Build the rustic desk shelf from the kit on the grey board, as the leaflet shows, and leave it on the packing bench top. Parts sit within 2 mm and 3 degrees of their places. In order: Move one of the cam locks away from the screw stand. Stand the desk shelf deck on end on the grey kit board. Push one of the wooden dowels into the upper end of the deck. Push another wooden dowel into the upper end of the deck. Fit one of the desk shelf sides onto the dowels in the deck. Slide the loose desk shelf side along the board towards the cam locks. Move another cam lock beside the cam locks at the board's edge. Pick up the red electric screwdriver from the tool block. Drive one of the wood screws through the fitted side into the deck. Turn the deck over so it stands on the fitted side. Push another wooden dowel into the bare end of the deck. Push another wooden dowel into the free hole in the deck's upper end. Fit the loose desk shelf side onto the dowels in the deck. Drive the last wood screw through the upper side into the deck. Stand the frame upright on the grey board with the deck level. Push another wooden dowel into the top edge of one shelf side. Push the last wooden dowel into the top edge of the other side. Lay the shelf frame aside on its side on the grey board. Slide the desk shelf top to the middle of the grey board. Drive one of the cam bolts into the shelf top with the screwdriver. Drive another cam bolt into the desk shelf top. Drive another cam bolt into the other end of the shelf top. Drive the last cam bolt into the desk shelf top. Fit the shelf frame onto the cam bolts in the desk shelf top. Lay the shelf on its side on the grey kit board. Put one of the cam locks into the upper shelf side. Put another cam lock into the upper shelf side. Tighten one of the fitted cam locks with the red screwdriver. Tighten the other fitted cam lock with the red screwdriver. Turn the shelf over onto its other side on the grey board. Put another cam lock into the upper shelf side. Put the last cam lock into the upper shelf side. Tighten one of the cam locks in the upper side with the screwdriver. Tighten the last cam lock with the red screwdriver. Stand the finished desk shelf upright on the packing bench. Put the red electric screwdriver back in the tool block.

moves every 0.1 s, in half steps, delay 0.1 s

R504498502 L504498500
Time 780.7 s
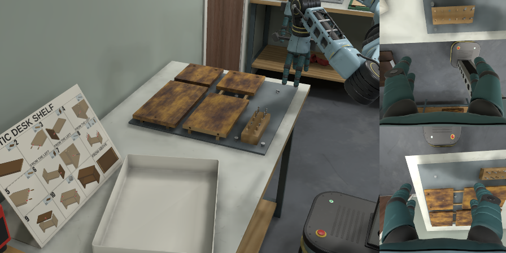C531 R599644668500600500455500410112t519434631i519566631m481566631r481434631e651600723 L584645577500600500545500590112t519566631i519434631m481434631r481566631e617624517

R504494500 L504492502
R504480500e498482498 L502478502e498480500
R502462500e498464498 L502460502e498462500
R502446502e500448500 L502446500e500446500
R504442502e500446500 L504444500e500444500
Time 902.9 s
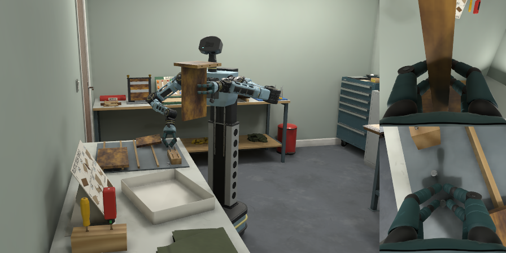C514 R470683845496582443400501507012t519485631i519513631m481517631r481484631e438627944 L515577754426500432568500426008t518509630i519484630m481484630r481509630e628595809

Rm500507500r500492500
hold
Rm500501500r500499500
hold
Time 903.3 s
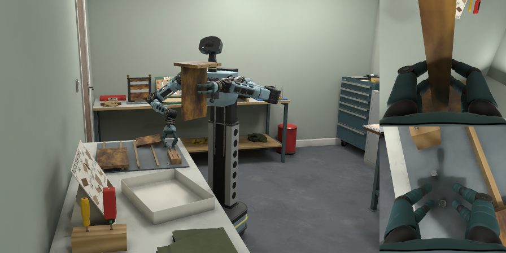C514 R470683845496582443400501507036t519474631i519526631m481526631r481474631e438627944 L515577754426500432568500426008t518509630i519484630m481484630r481509630e628595809

hold
R501494503
R501470503
R501442503499500502500
R496406499502496504500
R487388494504492508500
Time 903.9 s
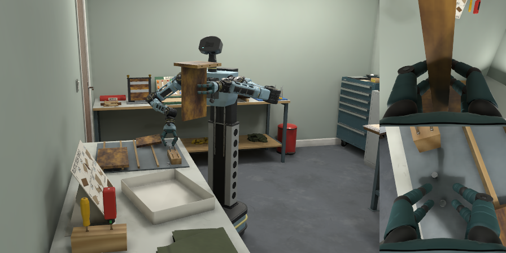C514 R470678845496582443400500507036t519474631i519526631m481526631r481474631e437624944 L515577754426500432568500426008t518509630i519484630m481484630r481509630e628595809

R475394480512482515500e472460459
R462414470516474523500e476460443
R455432463520470528500
R452440460520468531500
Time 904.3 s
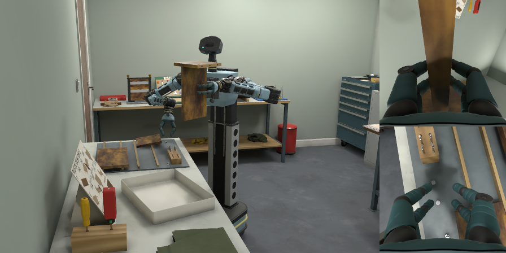C514 R465661841494585448401491496036t519474631i519526631m481526631r481474631e433618936 L515577754426500432568500426008t518509630i519484630m481484630r481509630e628595809

R454444461520468531500
R454444461520468531500
R453444463521468529500
R451444462521468529500
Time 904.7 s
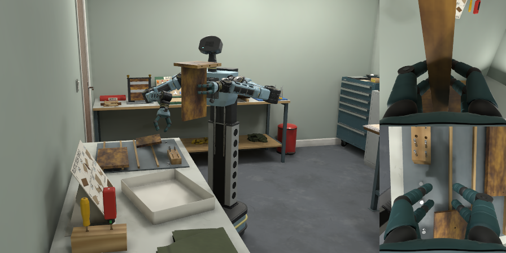C514 R457652834487590457406475475036t519474631i519526631m481526631r481474631e431612925 L515577754426500432568500426008t518509630i519484630m481484630r481509630e628595809

R451446462519468530500
R454446461519468530500
R453446463519470530500
R453446463520470531500
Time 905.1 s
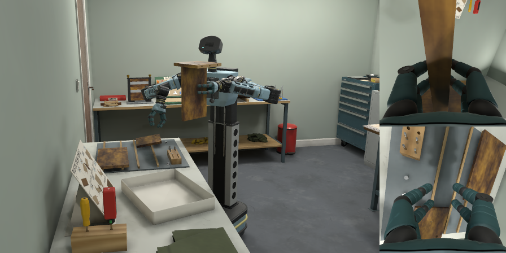C514 R448643827480592466418465455036t519474631i519526631m481526631r481474631e432606915 L515577754426500432568500426008t518509630i519484630m481484630r481509630e628595809

R453444463520468531500
R455446463519468530500
R456448465517470528500
R459452468516472526500
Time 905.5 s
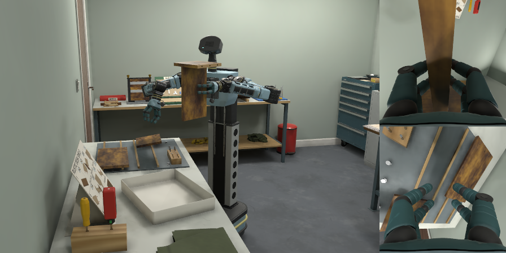C514 R440634820470591472435459436036t519474631i519526631m481526631r481474631e434599906 L515577754426500432568500426008t518509630i519484630m481484630r481509630e628595809

R465460476514478522500e511462469
R473470482510482517500
R484480492507490512500
hold
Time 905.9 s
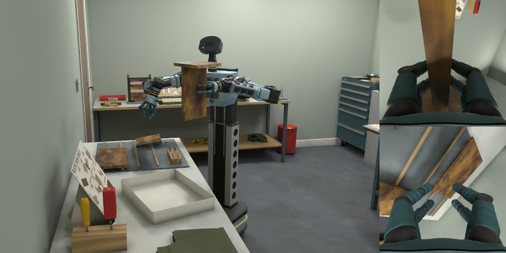C514 R434628815462589475449458425036t519474631i519526631m481526631r481474631e435593901 L515577754426500432568500426008t518509630i519484630m481484630r481509630e628595809

hold
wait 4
R501500506
Lt501470480
hold
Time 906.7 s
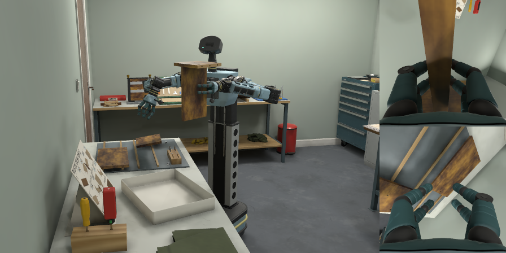C514 R434627815461589476451458424036t519474631i519526631m481526631r481474631e435593901 L515577754426500432568500426008t519509630i519484630m481484630r481509630e628595809

hold
hold
B502502500
B507506501
B513513502
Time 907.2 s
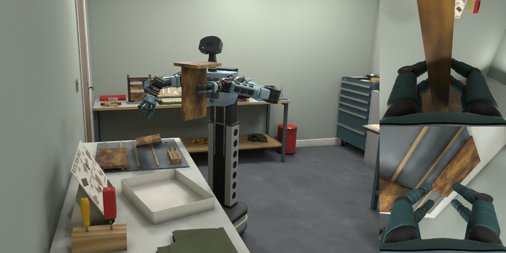C514 R434627814461589476451457424036t519474631i519526631m481526631r481474631e435593900 L515577754426499432568500426008t519509630i519484630m481484630r481509630e628595808

B519519504
B525524505
B530529505
B535534506
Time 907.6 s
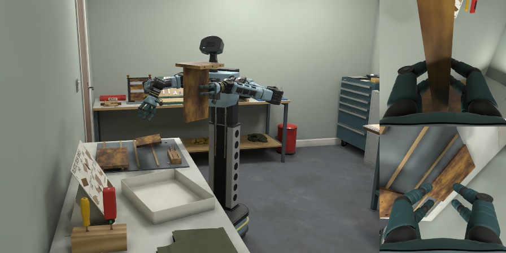C514 R436627799461589475452458423036t519474631i519526631m481526631r481474631e437593885 L518577739427500431569500427008t519509630i519484630m481484630r481509630e631595796

B540539507
B544542508
B547546508
B549548508
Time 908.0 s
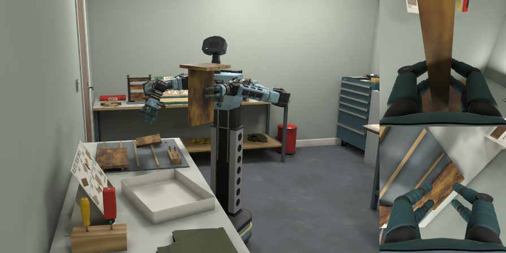C514 R442627773462589474453458422036t519474631i519526631m481526631r481474631e441593859 L525577715429500430570500429008t519509630i519484630m481484630r481509630e636595773

B552551509
B553552510
B554553510
B554553509
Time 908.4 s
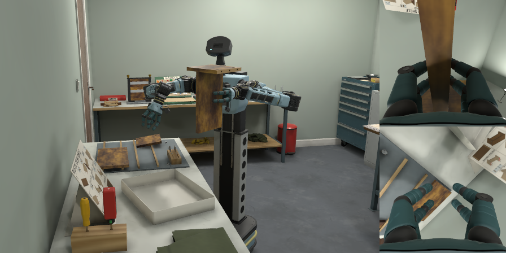C514 R450627740462589474455458421036t519474631i519526631m481526631r481474631e446593826 L534577684431500428572500431008t519509630i519484630m481484630r481509630e644595746

B554553509
B553551509
B550549509
B548547509
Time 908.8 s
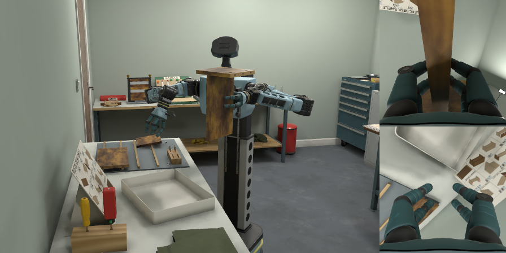C514 R458627707463589473458458420036t519474631i519526631m481526631r481474631e452593793 L544578653432500426574500432008t519509630i519484630m481484630r481509630e652595718

B544544508
B541540507
B536535506
B532531506
